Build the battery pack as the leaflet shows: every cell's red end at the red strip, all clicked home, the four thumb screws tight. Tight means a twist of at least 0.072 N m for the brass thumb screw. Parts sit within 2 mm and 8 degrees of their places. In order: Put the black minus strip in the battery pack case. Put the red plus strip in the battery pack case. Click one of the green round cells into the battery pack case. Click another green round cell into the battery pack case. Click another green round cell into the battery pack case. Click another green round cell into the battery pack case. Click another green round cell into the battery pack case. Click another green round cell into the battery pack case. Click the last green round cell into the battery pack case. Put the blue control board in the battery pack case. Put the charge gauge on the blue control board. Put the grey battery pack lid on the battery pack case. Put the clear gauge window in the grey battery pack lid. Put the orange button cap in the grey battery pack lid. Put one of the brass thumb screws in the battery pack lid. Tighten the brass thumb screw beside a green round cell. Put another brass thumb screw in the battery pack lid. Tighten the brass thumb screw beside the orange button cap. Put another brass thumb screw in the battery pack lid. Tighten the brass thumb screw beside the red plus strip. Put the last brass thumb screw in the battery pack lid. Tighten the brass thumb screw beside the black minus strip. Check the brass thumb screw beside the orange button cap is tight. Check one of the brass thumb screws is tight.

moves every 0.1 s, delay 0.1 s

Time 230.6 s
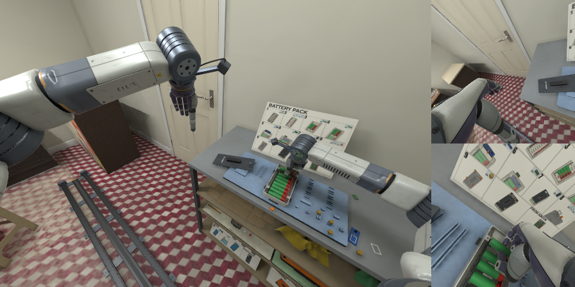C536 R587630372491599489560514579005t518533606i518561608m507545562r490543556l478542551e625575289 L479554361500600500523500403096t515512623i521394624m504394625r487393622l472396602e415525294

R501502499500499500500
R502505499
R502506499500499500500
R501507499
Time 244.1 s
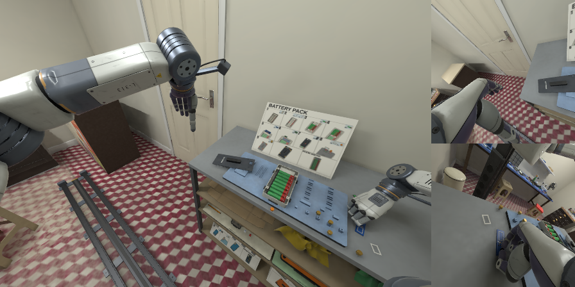C536 R636640318495600498408495462000t517536606i519553607m506543569r490540561l479540556e637556265 L479555361500600500523500403096t515512623i521394624m504394625r487393622l472396602e415525294

Rt500501500i500498499m500500497r500501498l500500498
Rm500501499l500501498
R500499500l500501499
R500497500m500500501
R500494500
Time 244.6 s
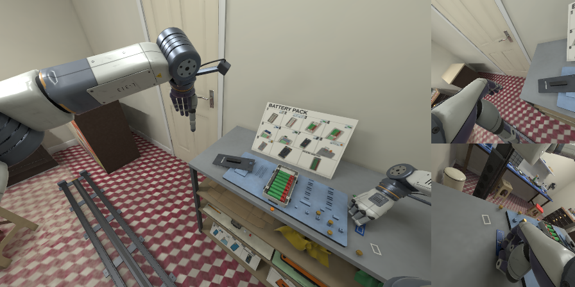C536 R635640317495600498408495462000t517535606i519553607m506544567r491541559l479541554e637556265 L479555361500600500523500403096t515512623i521394624m504394625r487393622l472396602e415525294

R500490500
R500486500
R500482500
R500478500
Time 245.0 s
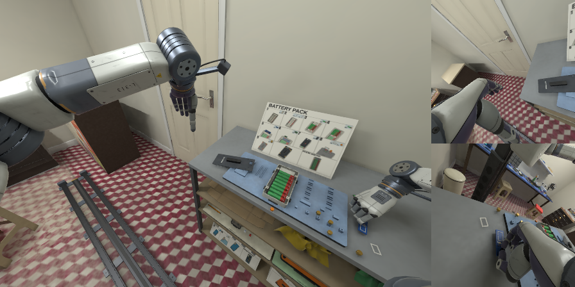C536 R635635317495600498408495462000t517535606i519553607m506544568r491541559l479541554e637555263 L479555361500600500523500403096t515512623i521394624m504394625r487393622l472396602e415525294

R498474502500501500500
R496474506500504500500
R491479514501509500500
R484488523501516499500
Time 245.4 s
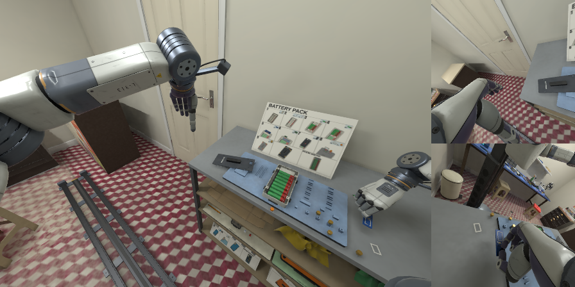C536 R634625320495600499406495467000t517535606i519553607m506544568r491541559l479541554e638553260 L479555361500600500523500403096t515512623i521394624m504394625r487393622l472396602e415525294

R477495532501522498500
R472499540501528497500
R468500545502531497500
R466500548502533497500
